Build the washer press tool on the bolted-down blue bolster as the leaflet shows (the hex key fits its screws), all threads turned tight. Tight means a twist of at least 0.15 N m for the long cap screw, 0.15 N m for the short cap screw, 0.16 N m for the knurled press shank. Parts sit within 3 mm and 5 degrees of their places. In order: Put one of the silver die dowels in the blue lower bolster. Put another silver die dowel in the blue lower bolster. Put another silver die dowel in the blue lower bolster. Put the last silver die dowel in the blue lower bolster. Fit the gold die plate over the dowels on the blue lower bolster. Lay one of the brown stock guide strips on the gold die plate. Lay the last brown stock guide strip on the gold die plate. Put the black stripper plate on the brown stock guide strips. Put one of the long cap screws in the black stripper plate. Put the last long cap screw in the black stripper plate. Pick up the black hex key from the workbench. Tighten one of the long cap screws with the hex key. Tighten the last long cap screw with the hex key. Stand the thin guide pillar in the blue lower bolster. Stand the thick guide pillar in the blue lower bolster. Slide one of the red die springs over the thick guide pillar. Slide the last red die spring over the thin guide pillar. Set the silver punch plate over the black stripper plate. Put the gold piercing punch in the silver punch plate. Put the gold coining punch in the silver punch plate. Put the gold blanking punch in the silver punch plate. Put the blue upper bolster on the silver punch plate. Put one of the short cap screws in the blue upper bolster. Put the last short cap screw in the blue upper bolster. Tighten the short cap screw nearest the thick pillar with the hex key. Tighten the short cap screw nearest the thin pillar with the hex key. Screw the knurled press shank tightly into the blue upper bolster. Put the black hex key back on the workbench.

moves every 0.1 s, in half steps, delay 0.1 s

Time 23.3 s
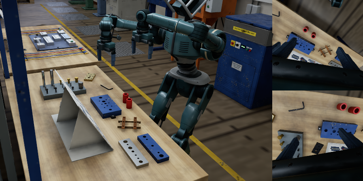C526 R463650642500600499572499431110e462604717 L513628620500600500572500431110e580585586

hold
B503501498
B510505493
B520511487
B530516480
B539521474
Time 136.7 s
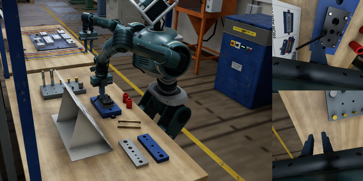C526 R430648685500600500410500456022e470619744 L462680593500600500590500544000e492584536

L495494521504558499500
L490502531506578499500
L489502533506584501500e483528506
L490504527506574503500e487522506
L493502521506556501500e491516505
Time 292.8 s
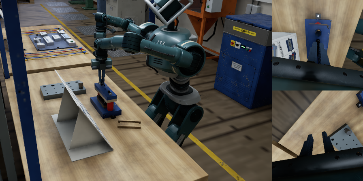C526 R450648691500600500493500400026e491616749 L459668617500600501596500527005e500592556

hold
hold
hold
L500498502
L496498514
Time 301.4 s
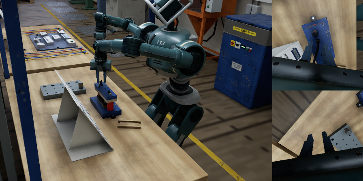C526 R450648691501600500493500400026e491616749 L458669616500600506600500495026e500596552

L500500500500500500474
hold
hold
hold
hold
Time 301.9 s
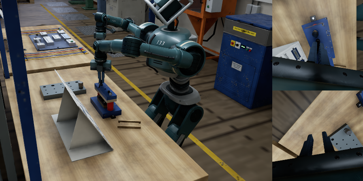C526 R450648691501600500493500400026e491616749 L458669616500600506600500495005e500596552

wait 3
L500500500500526500500
L498500500500550500500
L498500500500554500500
L498500500502546498500
L498500500502528498500
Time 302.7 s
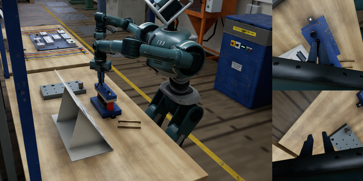C526 R450648691500600500493500400026e491616749 L458669616501600505594501466007e499599552

L498500500500512498500
hold
hold
L500500500500490500500
L500500498500478500500
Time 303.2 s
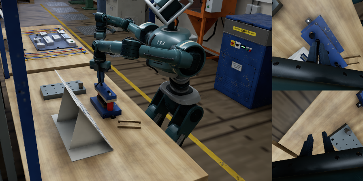C526 R450648691500600500493500400026e491616749 L458669616502600505591500459007e499599553

L500500498500472500500e504488499
L501500496500474500500
L501498496500480500500
L501494496498488500500
L501490496498492500500
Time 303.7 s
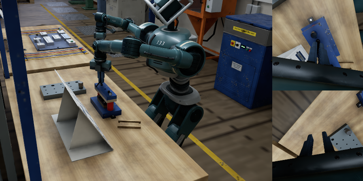C526 R450648691501600500493500400026e491617749 L458669617501600507598500479005e500597552

L501490496498492500500
hold
hold
hold
hold
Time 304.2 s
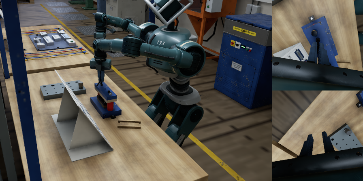C526 R450648691501600500493500400026e491617749 L458667616501600506598500483005e500596552

hold
L505482495500494500500
L511464481498484500500
L527458451496462497500
L543466421494440497500
L551472404494428499500e558448427
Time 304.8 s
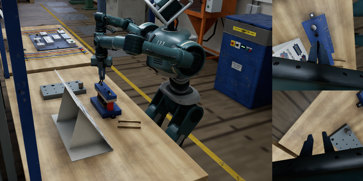C526 R450648691501600500493500400026e491617749 L462661609501600504600499502005e506589544

L550482412494430499500e557456437
L537502436494450497500e540474459
L521518464496472497500e517494480
L508516487
hold
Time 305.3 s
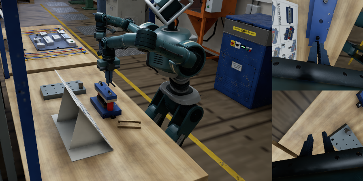C526 R450648691501600500493500400026e491616749 L471660592500600500589500545005e515583534

L500502500
hold
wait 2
L500500502
hold
hold
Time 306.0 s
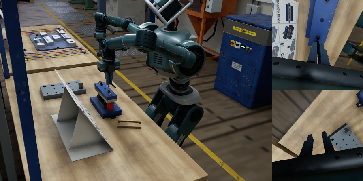C526 R450648691501600500493500400026e491616749 L471660592500600500589500545005e514583534

hold
L500516502
L500530502498502500500
L500528502
L498516500
L500514500
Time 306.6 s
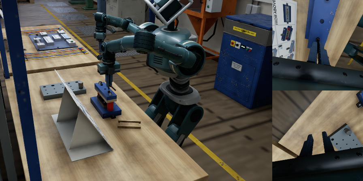C526 R450648691501600500493500400026e491616749 L471665593500600499590500544005e513585535

L500518500
hold
L500504500
hold
hold
L500502500500500500514
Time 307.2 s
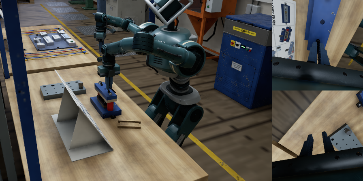C526 R450648691500600500493500400026e491616749 L471667593500600500590500544005e512587535

hold
hold
hold
L497498508
L489498523
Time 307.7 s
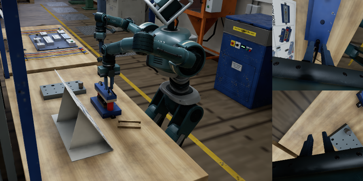C526 R450648691501600500493500400026e491616749 L471668593500600500590500544019e512587535

L485498534
L489498541
L509498538502500500481
L539500527
L557500497
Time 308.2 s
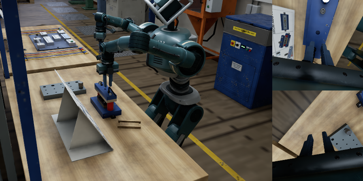C526 R450648691501600500493500400026e491616749 L470667602500600500590500544010e509586541

L557500453e540480453
L530500421
L487500412
L444500432
L415502471
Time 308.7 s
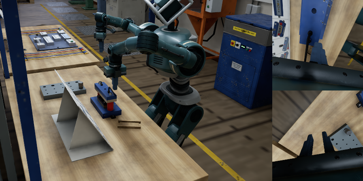C526 R450648691500600500493500400026e491617749 L476667587500600501590500544000e517586529

L415502519
L434500560
L477500584
L523500588e477482555
L562500563e499472526
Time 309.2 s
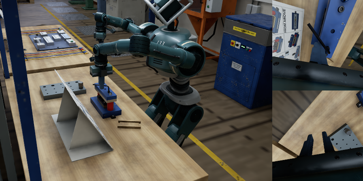C526 R450648691501600500493500400026e491617749 L462668598500600500590499544000e507589542

L588500520
L584500473
L557500431
L513500413
L467500417
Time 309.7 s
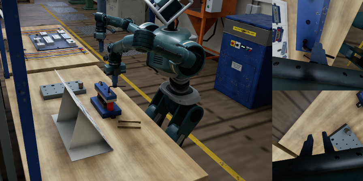C526 R450648691501600500493500400026e491617749 L479668594499600500590500544000e516584531

L430502447
L411502490
L420502538e450514558
L450500576
L497500588
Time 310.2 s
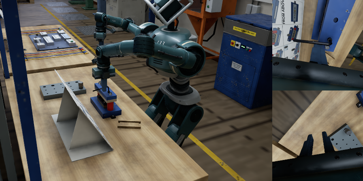C526 R450648691500600500493500400026e491616749 L462668590501600500590499544000e509589538

L544500578
L575500544
L589498498
L573500453
L539500420e549490434
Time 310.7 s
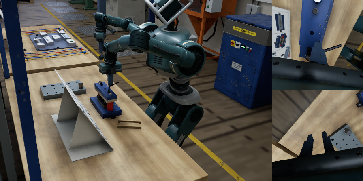C526 R450648691501600500493500400026e491616749 L477668601499600500590500544000e512584537

L493502412e540504443
L447502427e516516468
L420502465
L412502513
L434500556
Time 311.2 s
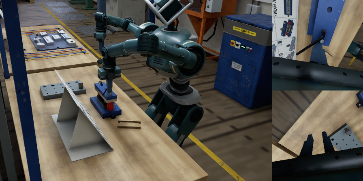C526 R450648691500600500493500400026e491617749 L468668585500600501590500544000e513588533

L470500587
L517498587
L560500566
L584500523
L588500477e537468461
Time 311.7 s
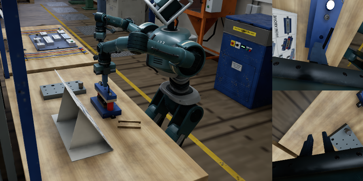C526 R450648691501600500493500400026e491617749 L469668603500600500590500544000e508586542

L561500437
L520500412
L473502416
L433502443
L413502487
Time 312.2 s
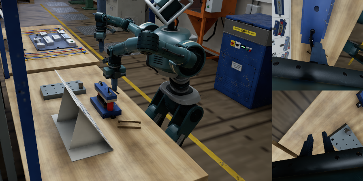C526 R450648691500600500493500400026e491616749 L475668586500600501590500544000e516587529

L415502533
L447500570
L490498591e463494570
L538500580
L574500550
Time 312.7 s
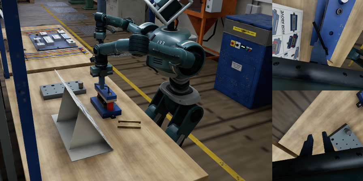C526 R450648691501600500493500400026e491617749 L463668599500600500590500544000e507588543

L588500503
L578500456
L544500425
L498500411
L466502423
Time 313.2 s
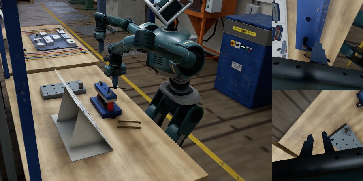C526 R450648691500600500493500400026e491617749 L479668592499600500590500544000e516585531

L452502451e504512486
L460500479
L477500493
hold
hold
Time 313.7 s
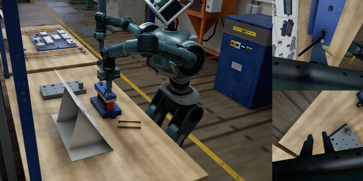C526 R450648691500600500493500400026e491617749 L471669584501600501590499544000e516587529

hold
L506496499
L518488502
L518474504
L509466505500506500526
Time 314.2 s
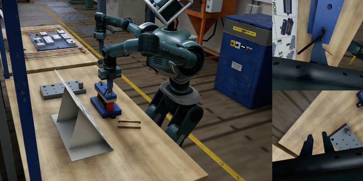C526 R450648691501600500493500400026e491617749 L474666584500600500590500544000e518585528

L498472512502524500500
L491488519504542501500
L484502528506562501500
L482504532506572501500e476524511
L484504528506564501500e480520512
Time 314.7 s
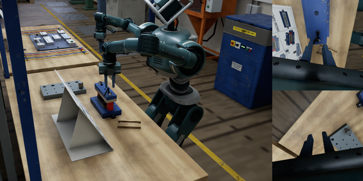C526 R450648691500600500493500400026e491616749 L471663589501600504600499503026e516588529

L489502521506548501500e487514508
L492500511504526501500e494510503
L497500504
L500502500500502500500
hold
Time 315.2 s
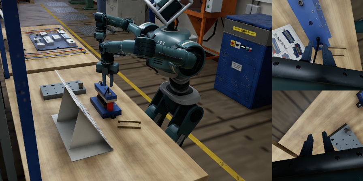C526 R450648691501600500493500400026e491617749 L470663592501600506598500481026e514590531

hold
L500510500500496500500
L500522500500494500500
L502528500
L500524500
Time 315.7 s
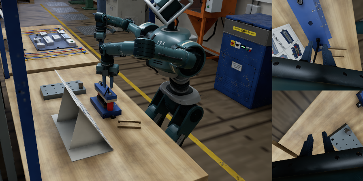C526 R450648691501600500493500400026e491617749 L470667592501600506599500483026e513592531

L500514500
hold
hold
L500500500500500500474
hold
hold
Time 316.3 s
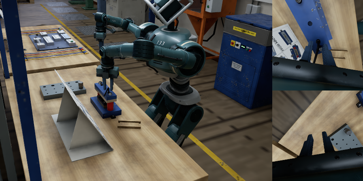C526 R450648691501600500493500400026e491617749 L470669592501600506599500483021e513592531

hold
hold
hold
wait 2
L498500500500530502500
L496500501500558502500
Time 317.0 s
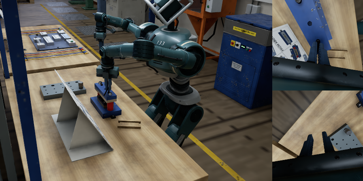C526 R450648691500600500493500400026e491617749 L470669592502600506598500481005e512593530

L496500501500564500500
L496500501500554500500
L498500502502534500500
hold
hold
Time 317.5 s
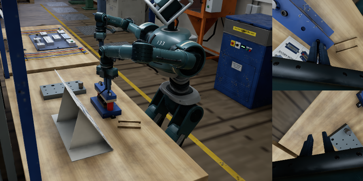C526 R450648691500600500493500400026e491617749 L470669592503600505582500442007e511596530

hold
L498500500500484498500
L500500500500468498500e502488502
L500496500500472500500
L498494498500486500500
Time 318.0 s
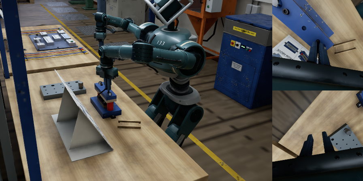C526 R450648691500600500493500400026e491616749 L470669593503600506589500454006e512594531

L498490498500490500500
L498488498500492502500
hold
L500498500500498500500
hold
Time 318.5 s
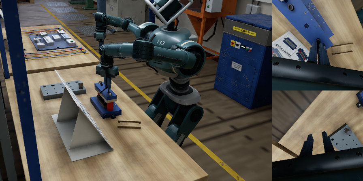C526 R450648691501600500493500400026e491616749 L470667592502600506591501459005e512593530

hold
R488512486500500502530 L504484497
R476526469 L512470487500502500500
R461542446 L529468463498506500500
R449552431 L548474438498512502500
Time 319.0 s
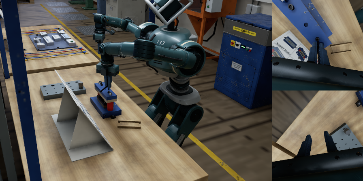C526 R447652687500600500493500400044e485615746 L471663591502600506591500459005e516591527

R440560420 L565480418500516502500
R436564415 L575482407500518500500e594494426
R435566415500500502500e422502431 L579484405498518500500
R436566417e427506426 L579484405498518500500
R440566421e435510427 L579484405498518500500
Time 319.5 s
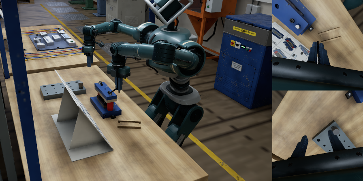C526 R431668665500600500493500400056e464616730 L489658568501600504584502446005e541590508

R447564430e448514435 L577484403498518500500
R464554455 L577482403496518499500
R481544477 L577484405496518499500
R493524493500500502500 L579484405498518500500
R498508498 L577484405498518500500
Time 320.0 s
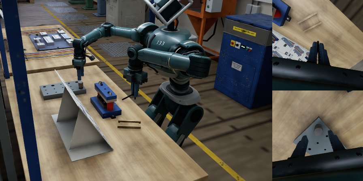C526 R421683653500600500493500400056e456619719 L509653543501600503574501433005e575601499

L577484403496518499500
L577484403496518499500
L572484409498518500500
L565484416498516500500
L553488432496512499500
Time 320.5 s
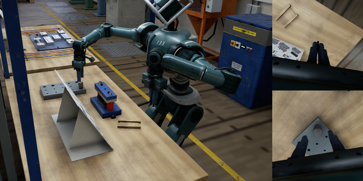C526 R421683653499600500493500400056e456619719 L529649519500600502562501422005e602616503

L536492454496508499500
L517496476
hold
L500500498
hold
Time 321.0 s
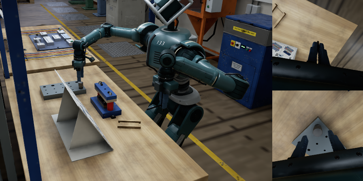C526 R421683653499600500493500400056e456619719 L535648510500600500558500419005e606619505

R500502500
R500514500
R500528500
R500536500500500502500
R500536500
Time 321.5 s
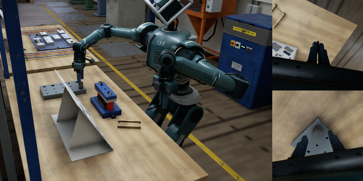C526 R421688653499600500493500400056e456621719 L535648510500600500558500419005e606619505

R500534500
R500528500
R500518500
hold
hold
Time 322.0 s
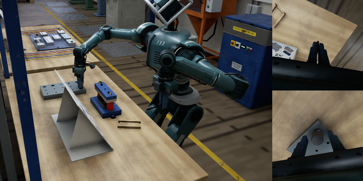C526 R421694653499600500493500400056e456623718 L535648510500600500558500419005e606619505

R500498500500500500460
R500498500500500500460
R500500500500500500460
R500500500500500500460
R500500500500500500462
